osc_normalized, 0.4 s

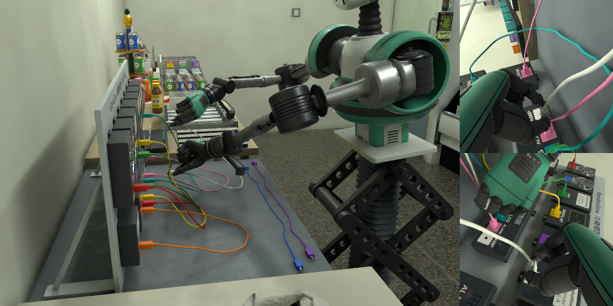R 583 -226 972, 89 -11 -44, 12 99 -2, 3, tips 14 34 124, 16 59 126, 7 45 63, -10 43 55, -22 42 50. L 587 -136 841, 86 4 -50, -4 100 0, 3, tips 19 -33 124, 24 -57 126, 7 -45 63, -10 -43 56, -22 -42 50. Base. Camera 626 1168 1336, -15 -93 -32, -99 16 -1

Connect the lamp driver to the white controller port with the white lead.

[0.290, 0.015, -0.017, 0.037, -0.062, 0.144, 1.00, 0.000, 0.000, 0.000, 0.000, 0.000, 0.000, 0.000, 0.000, 0.000, 0.000, 0.000, 0.000, 0.000, 0.000, 0.000, 0.267, -0.194, -0.077, 0.006, 0.013, -0.054, 1.00, 0.000, 0.000, 0.000, -0.001, 0.005, 0.002, 0.000, 0.000, 0.000, 0.000, 0.000, 0.000, 0.000, 0.000, 0.000, 0.000, 0.000, 0.000]
